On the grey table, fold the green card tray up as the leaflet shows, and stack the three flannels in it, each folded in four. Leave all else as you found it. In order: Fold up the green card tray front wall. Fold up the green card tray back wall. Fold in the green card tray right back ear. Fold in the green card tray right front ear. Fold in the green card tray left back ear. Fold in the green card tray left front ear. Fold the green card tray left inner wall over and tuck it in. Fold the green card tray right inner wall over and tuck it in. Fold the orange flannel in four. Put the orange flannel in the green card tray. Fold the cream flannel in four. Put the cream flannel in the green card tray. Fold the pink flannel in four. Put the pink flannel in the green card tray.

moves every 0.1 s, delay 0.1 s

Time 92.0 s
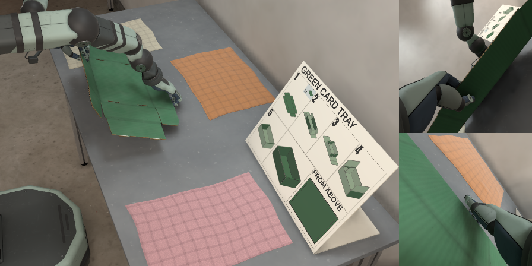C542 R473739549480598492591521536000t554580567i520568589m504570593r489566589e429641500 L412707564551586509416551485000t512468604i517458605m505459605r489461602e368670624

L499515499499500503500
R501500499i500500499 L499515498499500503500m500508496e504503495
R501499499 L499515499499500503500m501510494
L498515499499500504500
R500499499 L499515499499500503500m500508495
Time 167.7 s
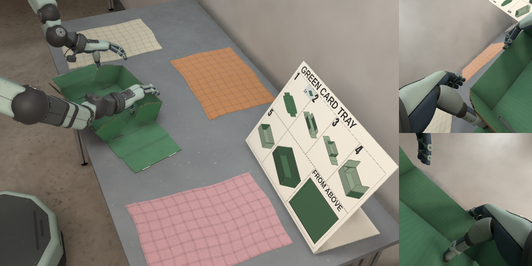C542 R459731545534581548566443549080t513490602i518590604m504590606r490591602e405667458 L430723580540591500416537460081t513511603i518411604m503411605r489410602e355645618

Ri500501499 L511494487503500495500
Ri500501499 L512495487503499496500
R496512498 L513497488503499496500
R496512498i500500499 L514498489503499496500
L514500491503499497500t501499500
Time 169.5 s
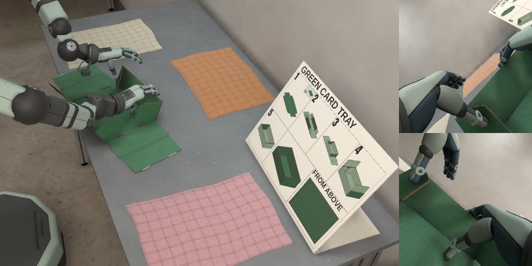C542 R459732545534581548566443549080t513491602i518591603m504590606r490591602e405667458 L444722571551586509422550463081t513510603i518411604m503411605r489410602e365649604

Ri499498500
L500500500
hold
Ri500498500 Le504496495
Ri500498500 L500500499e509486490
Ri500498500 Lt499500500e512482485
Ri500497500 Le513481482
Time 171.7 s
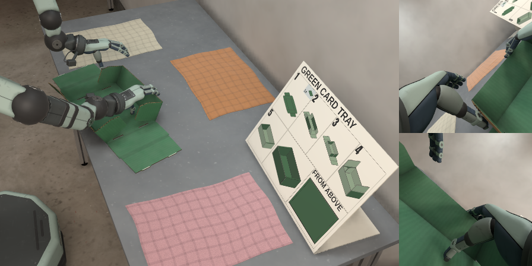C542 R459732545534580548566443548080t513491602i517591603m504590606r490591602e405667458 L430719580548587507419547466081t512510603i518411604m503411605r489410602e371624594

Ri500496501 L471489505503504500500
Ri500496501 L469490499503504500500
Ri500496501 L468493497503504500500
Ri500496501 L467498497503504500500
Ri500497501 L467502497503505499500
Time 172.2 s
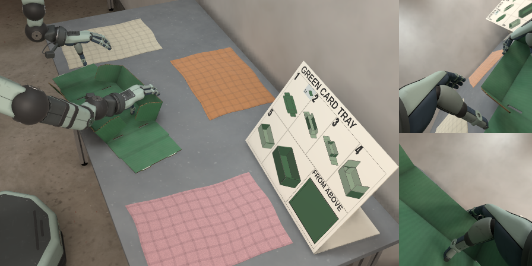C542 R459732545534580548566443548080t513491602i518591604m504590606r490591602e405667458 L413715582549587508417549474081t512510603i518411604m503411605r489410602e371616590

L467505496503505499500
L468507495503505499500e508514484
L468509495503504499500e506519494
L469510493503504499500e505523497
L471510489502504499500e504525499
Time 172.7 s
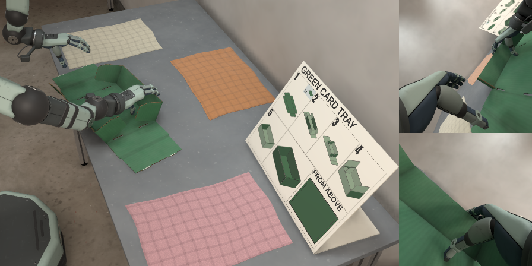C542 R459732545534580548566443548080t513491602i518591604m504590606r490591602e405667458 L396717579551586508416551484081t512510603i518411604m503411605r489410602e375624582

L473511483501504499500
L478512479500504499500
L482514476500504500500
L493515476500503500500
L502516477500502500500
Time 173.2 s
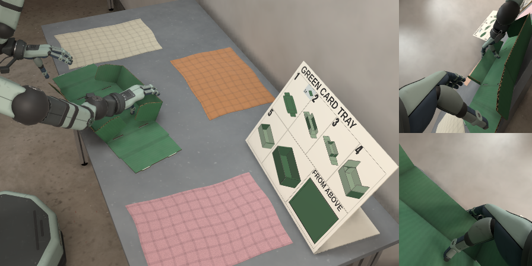C542 R459732545534580548566443548080t513491602i518591604m504590606r490591602e405667458 L384724569552585506415553491081t512510603i518411604m503411605r489410602e376637581

Ri499496500 L508515480500502500500
L509512483
L508509487
L507507490
L506505493
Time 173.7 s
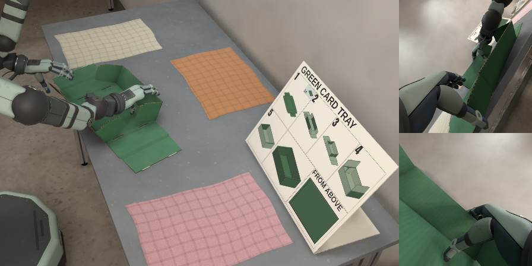C542 R459732545534580548566443548080t513491602i518591603m504590606r490591602e405667458 L388730560553585505415553493081t512510603i518411604m503411605r489410602e376643580

L504503496
Ri500496501
Ri500496501
Ri500496501
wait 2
L501499501500501499500
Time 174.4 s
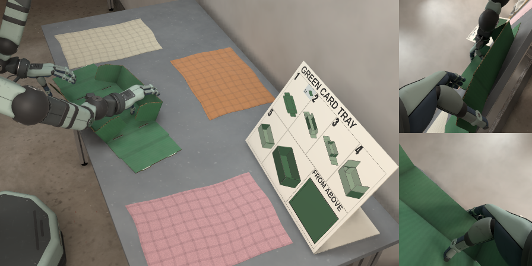C542 R459732545534580548566443548080t513491602i518591604m504590606r490591602e405667458 L390732559552585505415553493081t512510603i518411604m503411605r489410602e376644580

L501498503
Ri499496501 L503496506500500499500
Ri499496501 L505495509500500499500
Ri499496501 L507494512500500498500
Ri500496501 L509493512500501497500
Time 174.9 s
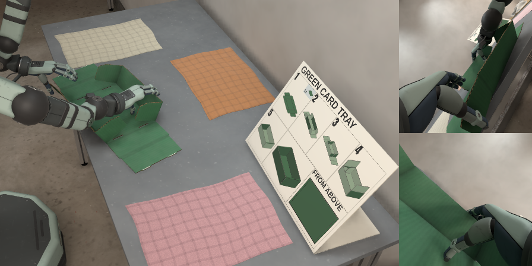C542 R459732545534580549566443548080t513491602i518591604m504590606r490591602e405667458 L391730561554584504416554494081t512510603i518411604m503411605r489410602e377641579

Ri500496501 L512493511500500497500
Ri500496501 L514494510500500497500
L515495510500500496500
L515495508500500496500
L517495505500500497500
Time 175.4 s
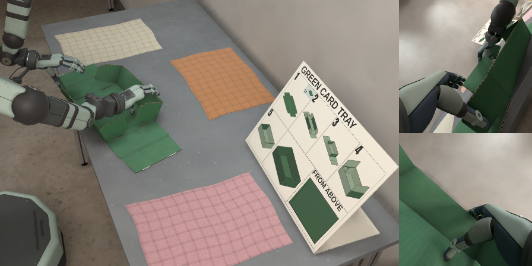C542 R459732545534580549566442548080t513491602i518591604m504590606r490591602e405667458 L398727567559580504420559494081t513511603i518411604m503411605r489410602e377636575

L518495502500500498500
L517494501500497499500
L516494499499495500500
L514494499498492500500
L513494497498491501500t500498501
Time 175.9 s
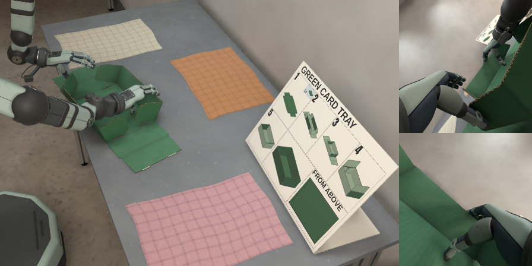C542 R459732545534580549566443548080t513491602i518591604m504590606r490591602e405667458 L407724568561579506422561490081t512512603i518411604m503411605r489410602e376633581

Ri499496500 L513495495497492502500
L514495491496494503500
L514496488495495503500t501498501
L512497486494496504500t501498501
L510500485494496504500
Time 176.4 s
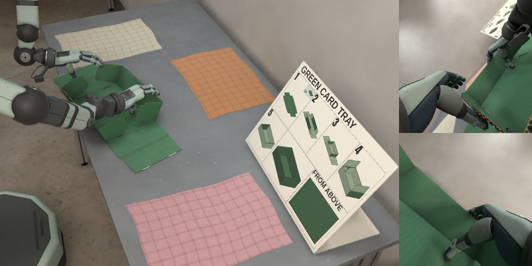C542 R459732545534580548566443548080t513491602i517591604m504590606r490591602e405667458 L414722564556582508421556476081t512511603i518411604m503411605r489410602e371637596

L509501484494495504500
L507502483494495504500
L505503483495496503500t502499500
Ri500497501 L502504484496497503500
L500504486497497502500t502500500
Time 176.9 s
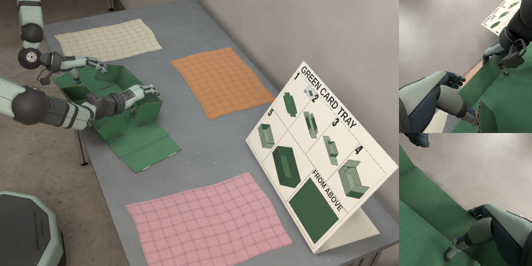C542 R459732545534580548566443548080t513491602i517591604m504590606r490591602e405667458 L418723555550587504420548464081t512509604i518411604m503411605r489410602e366651603

L500504490
L500503494499499500500t502502500
L500501497
hold
hold
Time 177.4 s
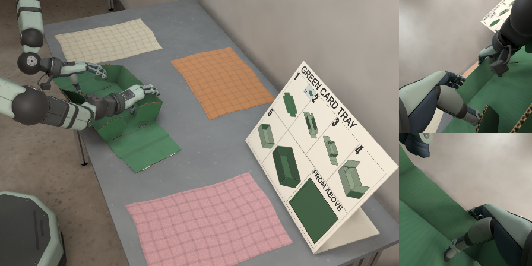C542 R459732545534580548566443548080t513491602i518591604m504590606r490591602e405667458 L418724552548587504420546461081t513510603i518411604m503411605r489410602e365655602

Lt500501499
hold
L500499502
L500498505501501500500
L500496511503503499500
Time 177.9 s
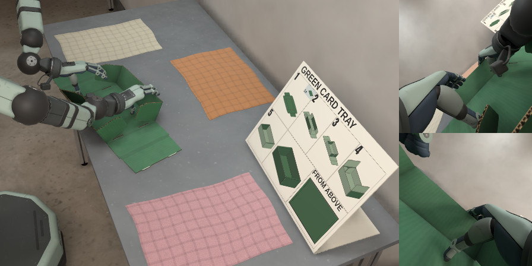C542 R459732545534580548566443548080t513491602i518591604m504590606r490591602e405667458 L418724552548587504420546461081t513510603i518411604m503411605r489410602e365654603

L498494516504504497500
L493494521505506496500
Ri500496501 L488496524507507496500t500499500
Ri500496501 L482499523508508496500t500500501
Ri500496501 L477502519508508498500
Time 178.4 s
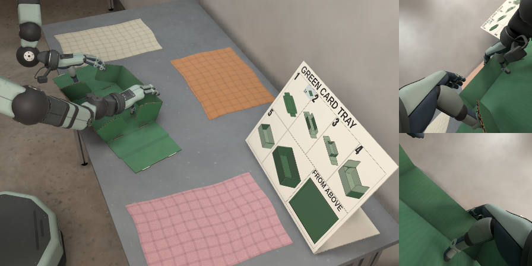C542 R459732545534580548566443548080t513491602i518591604m504590606r490591602e405667458 L414721562554584506420554474081t513510603i518411604m503411605r489410602e372635595

Ri500496501 L473503510507508500500
Ri500496501 L470505501505507501500
Ri500496501 L470504490503505502500
Ri500496501 L473504481501504502500
L481502474500504502500
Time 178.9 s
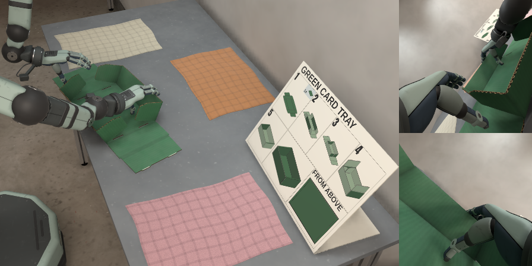C542 R459732545534580549566442548080t513491602i518591604m504590606r490591602e405667458 L399723563554584507417555489081t513510603i518411604m503411605r489410602e375634586

L488501469500504503500
L497500468500503502500
Ri499496500 L504499469499502502500
L510498475
L512498482
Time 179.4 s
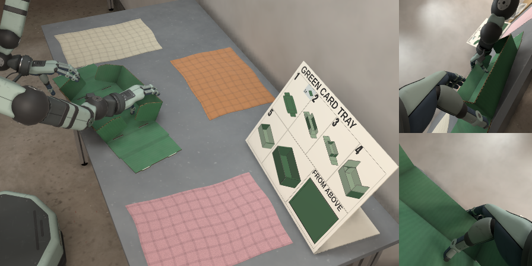C542 R459732545535580549566442548080t513491602i518591604m504590606r490591602e405667458 L397723547552586503415552493081t513510603i518411604m503411605r489410602e374641588

L511498489
L508498495
Ri500497500 L505498499
Ri500497500 L504499501
L505500503
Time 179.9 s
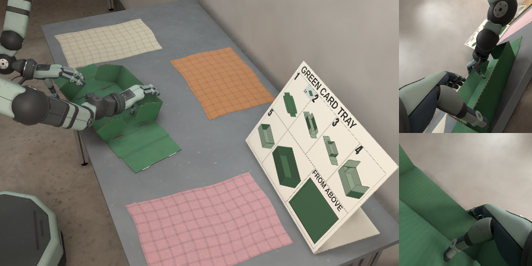C542 R459732545534580549566442548080t513491602i518591604m504590606r490591602e405667458 L401722543552586503415552493081t513510603i518411604m503411605r489410602e374641588

L507499505
L508498506
L508499506
L508499506
Ri499497500 L508499506t499500500
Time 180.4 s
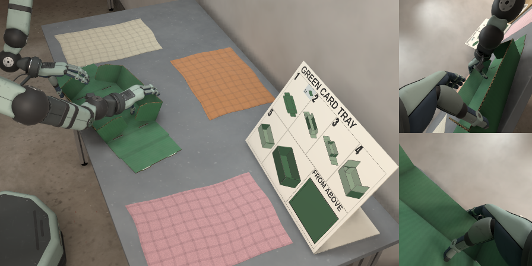C542 R459732545534580549566443548080t513491602i518591604m504590606r490591602e405667458 L405722546552586503415552493081t513510603i518411604m503411605r489410602e374638589

L506499505
L504500503
hold
hold
hold
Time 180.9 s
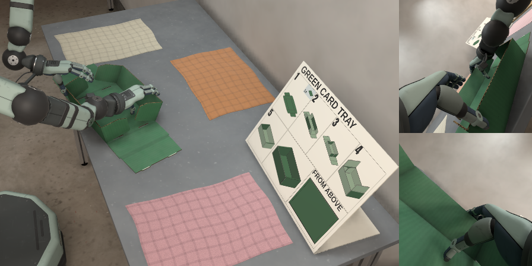C542 R459732545534580549566442548080t513491602i518591604m504590606r490591602e405667458 L407721548552586503415552493081t513511603i518411604m503411605r489410602e374636589

hold
Lt499498500
Re497508504 Le502495492
hold
Le503495489
Ri500497500
Le503499491
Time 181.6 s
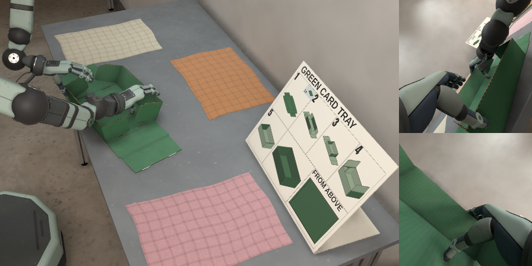C542 R459732545534580548566443548080t513491602i518591604m504590606r490591602e405667458 L407721547552586503415552493081t513510603i518411604m503411605r489410602e375634585

hold
L501500501e501500493
L502500502501500500500t499499500e501502495
L503501503t499498500e499502500
L503501502e499501505
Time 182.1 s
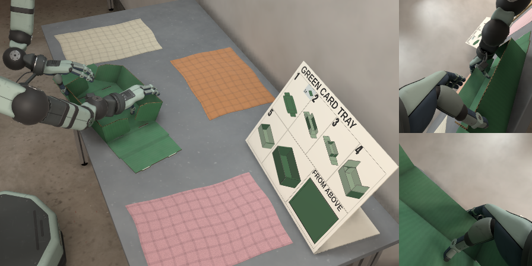C542 R459732545534580549566443548080t513491602i518591604m504590606r490591602e405667458 L408722548551586504415552494081t513510603i518411604m503411605r489410602e376635582

L503500502t499497501
hold
Rt499495498 L500500500t500496501
L498500499t500496501
L496500497
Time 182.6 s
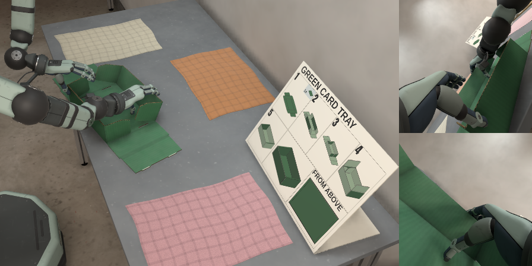C542 R459732545534580548566443548080t513491602i518591604m504590606r490591602e405667458 L408722548551586504415552494081t513507603i518411604m503411605r489410602e376634583

L495500496t500499500
L493500495
L492501495
L493500495t500503500
L495499496500501501500t500504500
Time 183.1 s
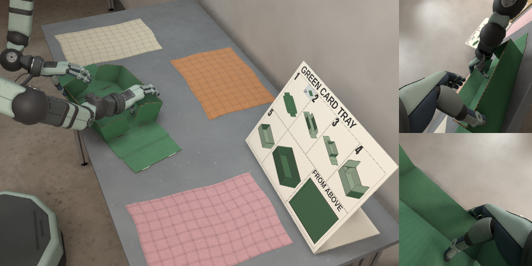C542 R459732545534580549566443548080t513491602i518591604m504590606r490591602e405667458 L405722546552586504415552494081t513507604i518411604m503411605r489410602e377635580

Rt500495498 L495498498500502502500
L495496499500502503500
L495495499500503505500
L496493501501506506500
L496492505501508506500
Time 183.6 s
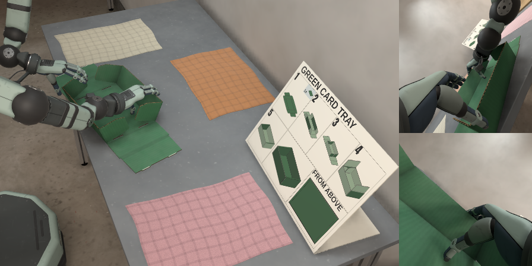C542 R459732545534580549566443548080t513491602i518591603m504590606r490591602e405667458 L402719545546589502411546499081t513510603i518411604m503411605r489410602e375632585

L495491509501509507500
L494491513501510509500e487475528
L494491517501512510500e483473531
L493492520502513510500e482470526
L492493522502512510500
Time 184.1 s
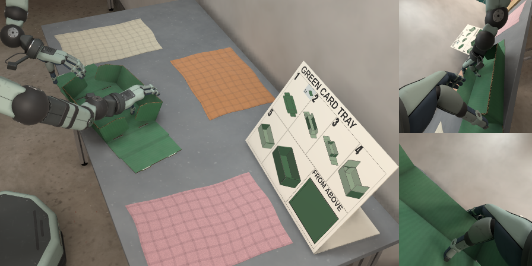C542 R459732545534580548566443548080t513491602i518591603m504590606r490591602e405667458 L399715551533594496407533516081t513510603i518411604m503411605r489410602e371621594

L491495522501512510500
Ri500497501 L491498521501513508500
L490500520502514505500
Ri500496501 L489502520502515503500
Ri500496501 L489503520501516503500
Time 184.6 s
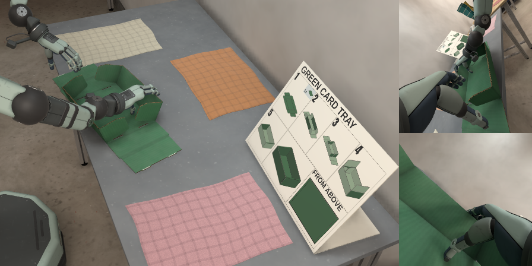C542 R459732545534580548566443548080t513491602i518591603m504590606r490591602e405667458 L393714563518598493411519542081t513510603i518411604m503411605r489410602e360609606

Ri500496501 L488505521501516503500
Ri500496501 L487505521502515502500
Ri500496501 L485506521502515502500
Ri500496501 L483508523501512501500
Ri500496501 L479511525498504498500
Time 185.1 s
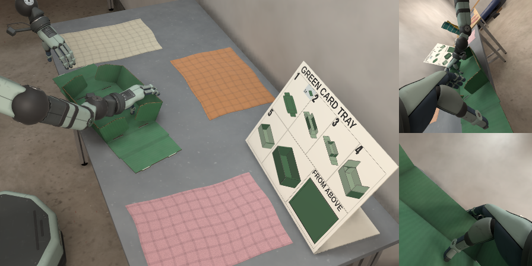C542 R459732545535580548566442548080t513491602i518591604m504590606r490591602e405667458 L385717574512599491425515565081t513510603i518411604m503411605r489410602e353609614

Ri500496501 L475515526496497496500
Ri499496501 L474519525495494495500
Ri499496501 L478522520495493494500
Ri499496501 L486523511495491493500
Ri500497501 L494522504495491492500
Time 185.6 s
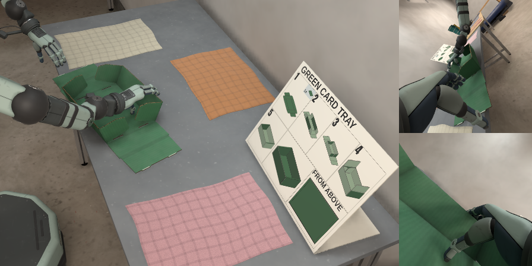C542 R459732545535580548566442548080t512490602i517591604m504590606r490591602e405667458 L375726585522596485422526557081t513510603i518411604m503411605r489410602e342622627

L499519500495491493500
L502516499496493494500
L504512497497494495500
L505509497498496496500
L504505498499497498500
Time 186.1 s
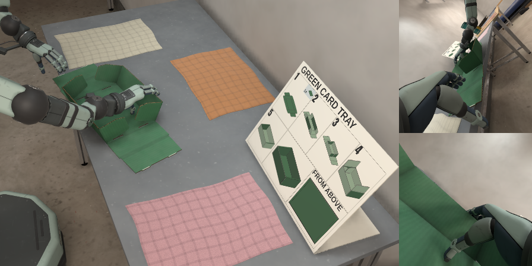C542 R459732545535580548566443548080t512491602i518591604m504590606r490591602e405667458 L375735585535592482419540543081t513510603i518411604m503411605r489410602e336643632

L502503498
Rt501496499
Ri500496501
Ri500496501
Rt501495498
Ri500496501
Ri500496501
Ri500496501
Ri500496501 L501500498
Ri500497501
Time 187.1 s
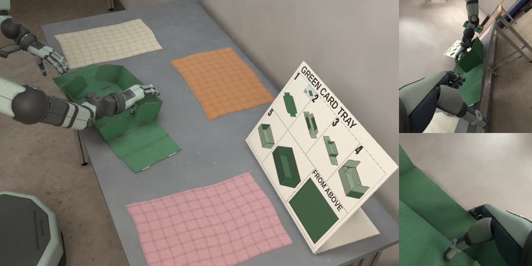C542 R459732545535580548566443548080t513490602i518591604m504590606r490591602e405667458 L376736585536592482419540542081t513510603i518411604m503411605r489410602e336644632

hold
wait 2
Li498500500m500511500r500504501
Li497500500m500534492r500524500
Li496500500m501547473r501550481
L500499499i496500500m502539461r502549459
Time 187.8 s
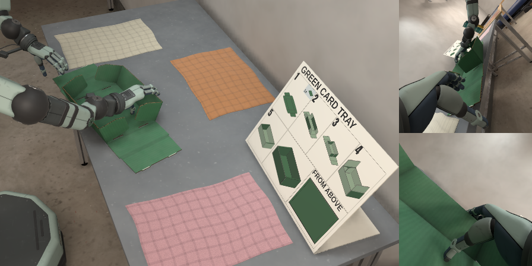C542 R459732545535580548566443548080t513491602i518591604m504590606r490591602e405667458 L376736585536592482419540542070t513510603i515411604m504445596r489438600e336645632

Lm502519467r503527458
Lr501507475
Lm500501494r500501492
Lm500500498r500501495
Lt500498501i500503501
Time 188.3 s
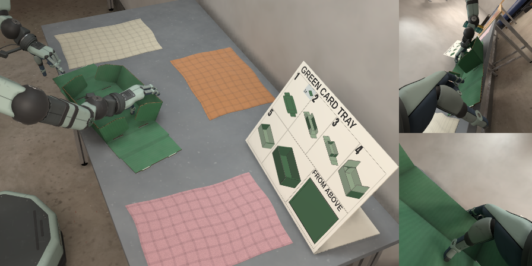C542 R459732545535580548566443548080t513491602i518591604m504590606r490591602e405667458 L376736585536592482419540542061t513510603i513411604m505464563r491467558e336644632

L500501499t500495501i500506502
Ri500496501 Lt500492500i500509499
Ri500496501 L501502499t500490496i500510495
Ri500496501 L501503499500500499500t500490494i500510490
Ri500496501 L501504498i500509487
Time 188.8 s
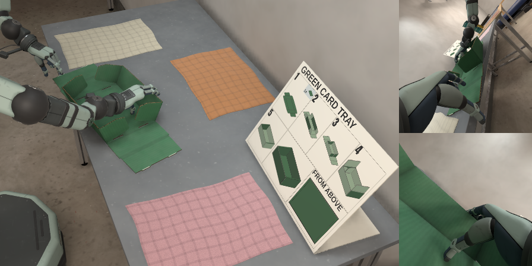C542 R459732545535580548566443548080t513491602i518591604m504590606r490591602e405667458 L376737585537591482419541542041t512497602i513425600m505463563r492467555e336646631

L502505498t501500495i501509491
L502505498t496506494i500503496
Ri499496501 L502505498t499505490i500503499
Ri499496501 L501505498499499500500t499501488i500502500
Ri499496501 L501505499t499495491
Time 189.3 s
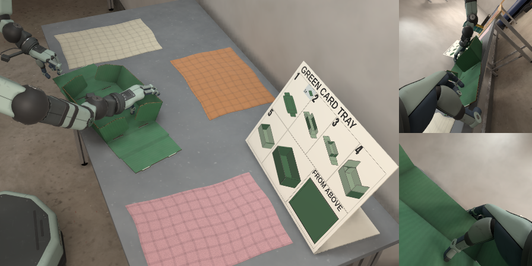C542 R459732545535580548566443548080t513490602i518591604m504590606r490591602e405667458 L377739584537591482419541542034t513495598i513433591m505463563r492467555e337648631

Ri500496501 L501505499t500496495
Ri500496501 L502505498t500496497
Ri500496501 L502504498t500499500i500502500
Ri500496501 L502504498t500493500i501508498m500500498r500499499
Ri500496501 L501504498t500497500i500501500m500500499r500499500
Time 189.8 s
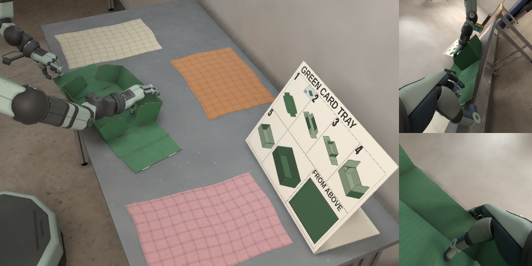C542 R459732545535580548566443548080t513490602i518591604m504590606r490591602e405667458 L378742583537591482419541541026t513488591i514437591m505463562r492466555e338651630

Ri500496501 L501503499t500499499i499497500r500500501
Ri500496501 L501502499i499495501m500500501
Ri500496501
Ri500496501
Ri500496501
Ri500496501
Ri499497501
L500501499
L502503499
